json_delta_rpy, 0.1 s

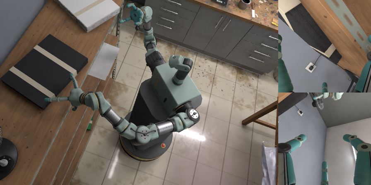R 133 -471 1323, 80 38 47, -59 32 74, 110, tips 0 -63 147, 55 31 147, -55 31 147. L 658 -161 1264, 54 -65 -53, -17 53 -83, 142, tips 0 109 127, 95 -55 129, -95 -55 129. Camera 685 404 2428, -31 -32 -89, -88 45 15

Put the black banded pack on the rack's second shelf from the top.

{"right": {"position": {"x": 24.4, "y": 9.1, "z": -4.4}, "rotation": {"roll": 0.8, "pitch": 5.6, "yaw": 2.0}}, "left": {"position": {"x": -2.7, "y": -5.0, "z": -1.9}, "rotation": {"roll": 0.7, "pitch": 1.6, "yaw": -0.4}}}
